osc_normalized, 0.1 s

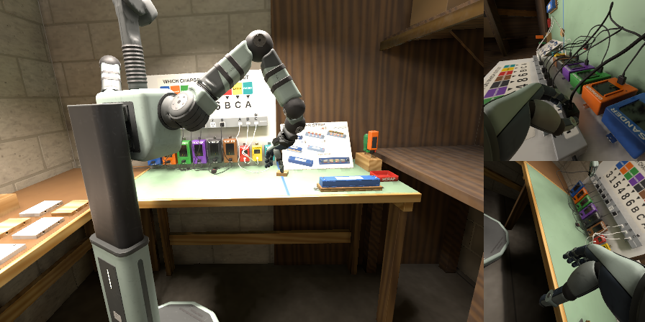R 332 -378 176, 0 0 -100, 43 90 0, 76, tips 13 -5 104, 18 83 105, 3 84 105, -10 84 102. L 470 497 289, 59 33 -74, -49 87 0, 20, tips 13 -23 104, 20 -55 106, 5 -55 104, -9 -36 47. Base. Camera -496 -771 447, 81 53 -25, 54 -84 -5

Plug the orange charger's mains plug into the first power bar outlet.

[0.000, 0.000, 0.000, 0.000, 0.000, 0.000, -0.89, 0.000, 0.000, 0.000, 0.000, 0.000, 0.000, 0.000, 0.000, 0.000, 0.000, 0.000, 0.000, 0.000, 0.000, 0.000, 0.000, 0.000, 0.000, 0.88, 0.000, 0.000, 0.000, 0.000, 0.000, 0.000, 0.000, 0.000, 0.000, 0.000, 0.000, 0.000, 0.000, 0.000, 0.000]
